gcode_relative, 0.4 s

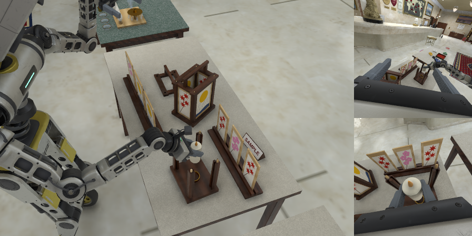R 662 -47 951, 68 33 -65, 44 -90 1, 39. L 384 344 1290, 84 -51 -21, -53 -85 -4, 110. Base. Camera 624 -727 1860, -4 67 -74, 100 6 0

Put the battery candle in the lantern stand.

T1 G91 G1 X-0.3 Y0.5 Z-68.2 A0.0 B0.0 C0.0 S28.9
